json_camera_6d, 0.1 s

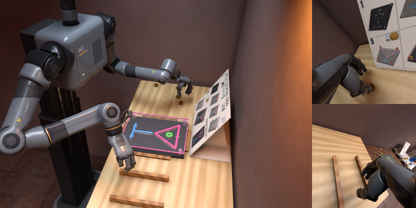R -121 234 1151, -5 76 65, 51 57 -64, 38, tips 17 19 123, 26 74 124, 6 74 125, -13 40 66. L 161 -61 1645, 0 82 57, -83 31 -45, 38, tips 17 -19 124, 26 -74 125, 6 -74 125, -13 -40 66. Base. Camera 1006, 1 -81 -59
{"right": {"position": [-0.121, 0.234, 1.151], "rotation": [0.859, -0.300, 0.414, 0.510, 0.574, -0.641], "gripper": 0.038, "thumb": [0.017, 0.019, 0.123], "index": [0.026, 0.074, 0.124], "middle": [0.006, 0.074, 0.125], "ring": [-0.013, 0.040, 0.066]}, "left": {"position": [0.161, -0.061, 1.645], "rotation": [0.552, 0.476, -0.685, -0.834, 0.313, -0.454], "gripper": 0.038, "thumb": [0.017, -0.019, 0.124], "index": [0.026, -0.074, 0.125], "middle": [0.006, -0.074, 0.125], "ring": [-0.013, -0.040, 0.066]}, "base": [0.000, 0.000, 0.000]}

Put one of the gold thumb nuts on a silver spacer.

{"right": {"position": [-0.121, 0.234, 1.151], "rotation": [0.859, -0.300, 0.415, 0.510, 0.574, -0.641], "gripper": 0.038, "thumb": [0.017, 0.019, 0.123], "index": [0.026, 0.074, 0.124], "middle": [0.006, 0.074, 0.124], "ring": [-0.013, 0.041, 0.066]}, "left": {"position": [0.156, -0.062, 1.661], "rotation": [0.567, 0.489, -0.663, -0.824, 0.317, -0.470], "gripper": 0.039, "thumb": [0.017, -0.019, 0.124], "index": [0.026, -0.075, 0.125], "middle": [0.006, -0.074, 0.125], "ring": [-0.013, -0.040, 0.066]}, "base": [0.000, 0.000, 0.000]}
